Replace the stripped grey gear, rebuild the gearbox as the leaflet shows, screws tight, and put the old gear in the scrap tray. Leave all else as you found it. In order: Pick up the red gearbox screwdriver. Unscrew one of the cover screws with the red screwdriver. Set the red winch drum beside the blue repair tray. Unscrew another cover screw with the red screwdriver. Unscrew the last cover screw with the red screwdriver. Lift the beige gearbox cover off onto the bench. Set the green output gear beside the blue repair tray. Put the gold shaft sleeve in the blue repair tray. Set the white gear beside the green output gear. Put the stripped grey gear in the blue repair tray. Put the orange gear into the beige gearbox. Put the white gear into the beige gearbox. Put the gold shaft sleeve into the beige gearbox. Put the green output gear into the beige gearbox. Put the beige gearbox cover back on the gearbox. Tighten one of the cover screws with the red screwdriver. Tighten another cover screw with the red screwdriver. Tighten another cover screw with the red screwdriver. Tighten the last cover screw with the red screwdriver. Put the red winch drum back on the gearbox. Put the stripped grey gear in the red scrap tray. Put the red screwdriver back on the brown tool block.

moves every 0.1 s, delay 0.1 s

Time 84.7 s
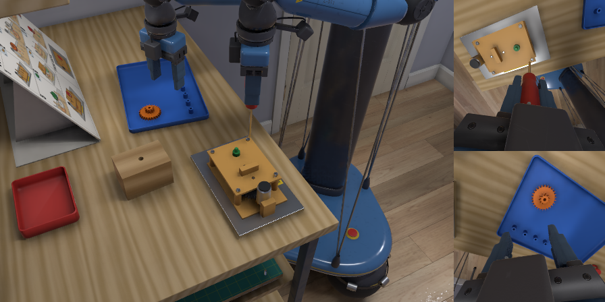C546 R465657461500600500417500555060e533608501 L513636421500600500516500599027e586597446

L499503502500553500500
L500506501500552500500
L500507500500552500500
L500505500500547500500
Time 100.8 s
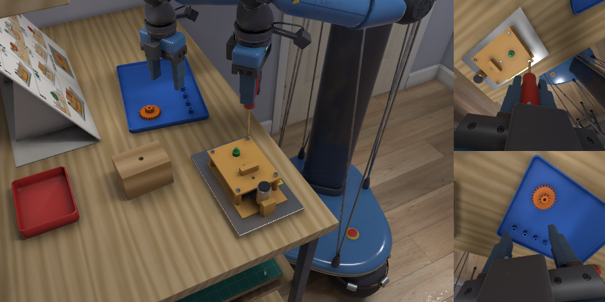C546 R465657461500600500417500555060e533608501 L512638422500600500543500590027e586597447

L500500500500557500500
L500501500500557500500
L500503500500552500500
L500504500500528500500
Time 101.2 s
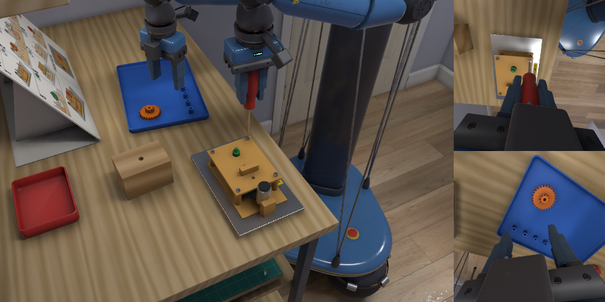C546 R465657461500600500417500555060e533608501 L512638422500600500597500525027e586597447

L500503500500503500500
L500503500500489500500
L500503500500480501500
L500502500500465501500
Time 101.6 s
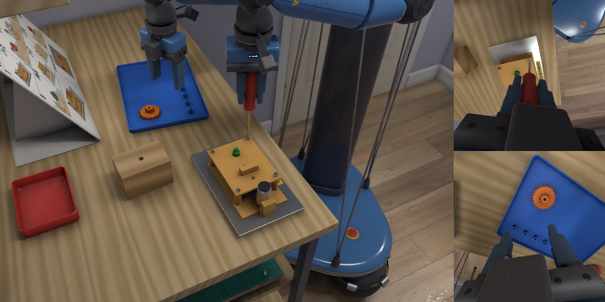C546 R465657461500600500417500555060e533608501 L512639422500600500600500508027e586597447

L500502500500452500500
L500502500500446500500
L500502500500444501500
L500502500500444501500
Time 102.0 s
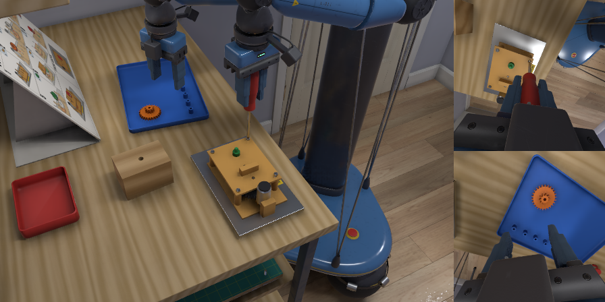C546 R465657461500600500417500555060e533608501 L512639422500600500574500567027e586597447

L500502500500444500500
L500502500500444500500
L500502500500444501500
L500502500500444501500
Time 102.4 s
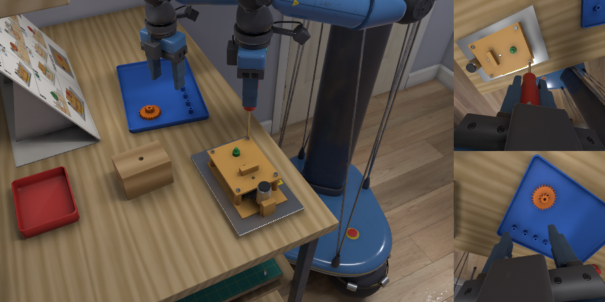C546 R465657461500600500417500555060e533608501 L512639422500600500499500600027e586597447

L500502500500444501500
L500502500500444500500
L500502500500445500500
L500502500500444501500
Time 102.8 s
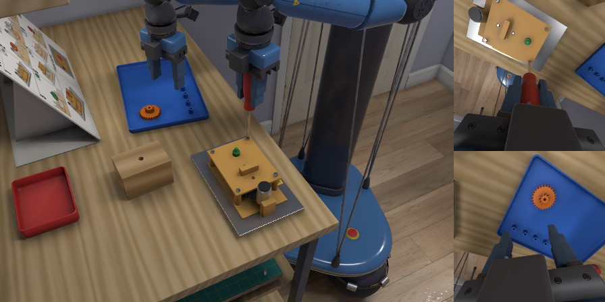C546 R465657461500600500417500555060e533608501 L512639422500600500424500565027e586597447

L500502500500444501500
L499502500500444500500
L499502500500444500500
L500502500500444501500
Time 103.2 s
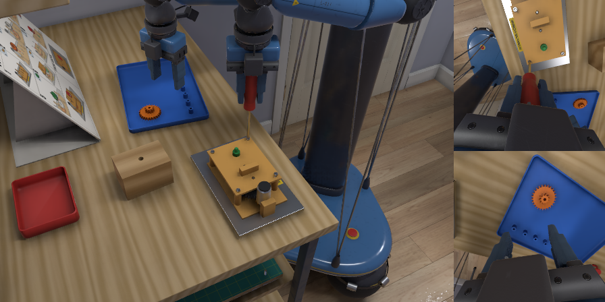C546 R465657461500600500417500555060e533608501 L512639422500600500401500487027e586597447

L500502500500444501500
L500502500500444501500
L500502499500445501500
L500502499500444501500
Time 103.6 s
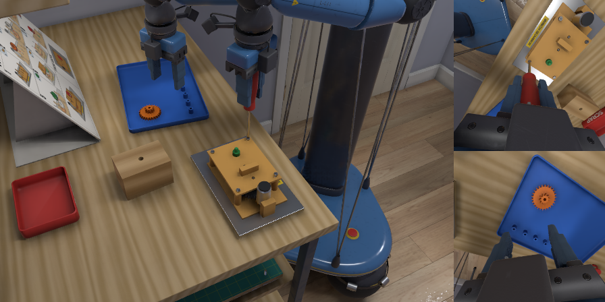C546 R465657461500600500416500555060e533608501 L512639422500600500444500417027e586597447

L500502499500448500500
L499502500500467500500
hold
L500502500
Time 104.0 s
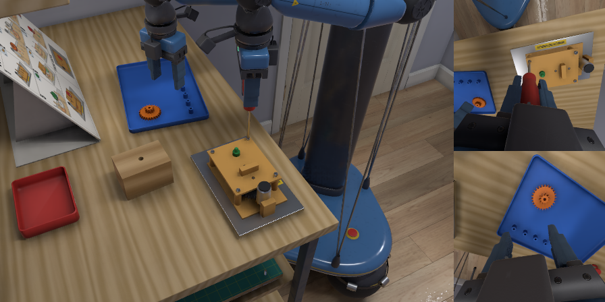C546 R465657461500600500417500555060e533608501 L512639422500600500510500401027e586597447

hold
L500501500
L500498500500502500500
L500495500500508500500
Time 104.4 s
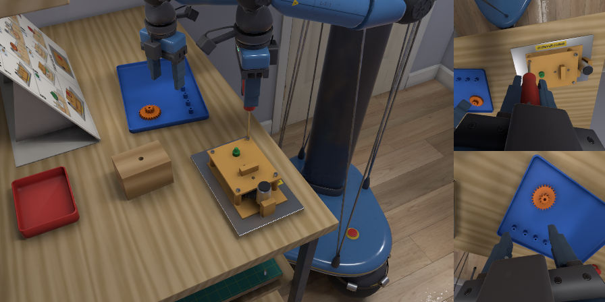C546 R465657461500600500417500555060e533608501 L512639422500600500511500401027e586597447

L500495500500528500500
L500497500500547500500
L500499501500555500500
L500499501500556500500
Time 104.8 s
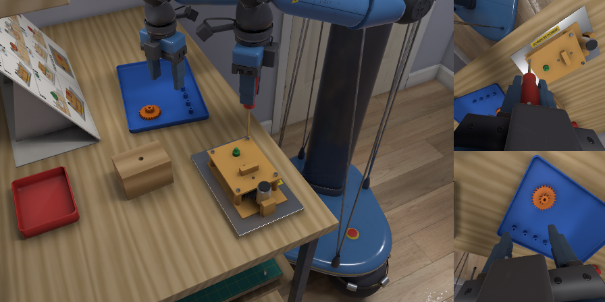C546 R465657461500600500417500555060e533608501 L512637422500600500460500408027e586597447

L500500500500556500500
L501500500500556500500
L501500500500557500500
L501499500500557500500
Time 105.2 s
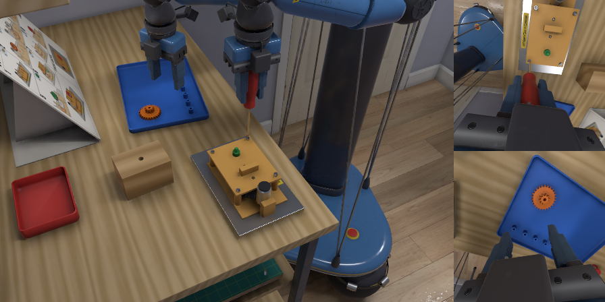C546 R465657461500600500417500555060e533608501 L512637422500600500404500472027e586597447

L501499500500556500500
L500500500500556499500
L500500500500557499500
L500499500500556500500
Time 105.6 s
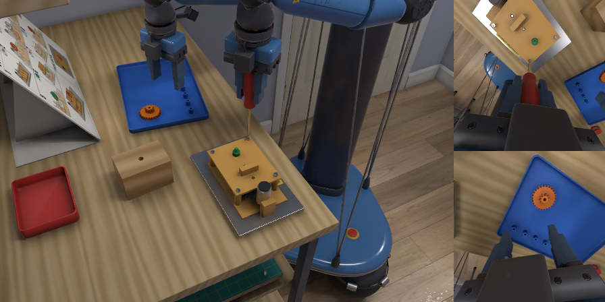C546 R465657461500600500417500555060e533608501 L512637422500600500417500555027e586597447

L500499500500556500500
L501500500500557500500
L501500500500557500500
L500500500500557500500
